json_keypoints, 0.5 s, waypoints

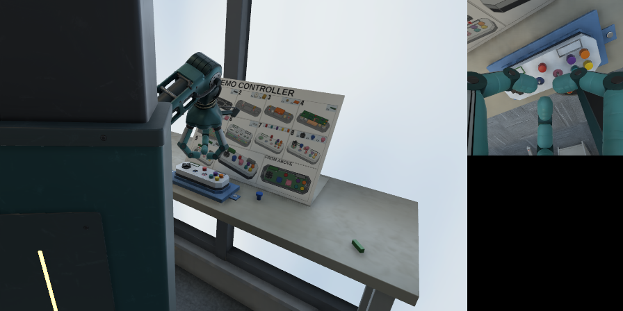R 280 -173 82, 1 0 -100, -99 12 -1, 21, tips 0 -19 135, 16 9 135, -16 9 135. Base. Camera -400 -141 376, 91 -15 -38, -14 -99 6
{"arm": {"points": [279.4, -173.2, 201.7, 300.6, -175.6, 81.9, 260.3, -170.6, 81.5], "thumb": [0.0, -18.7, 135.3], "index": [16.1, 9.3, 135.1], "middle": [-15.9, 9.2, 134.8]}, "base": [0.0, 0.0, 0.000]}

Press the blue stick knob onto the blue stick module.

{"arm": {"points": [198.2, -310.2, 168.3, 219.5, -309.2, 48.2, 176.2, -312.3, 48.4], "thumb": [0.0, -20.0, 136.4], "index": [17.6, 10.6, 136.1], "middle": [-17.3, 10.4, 136.3]}}
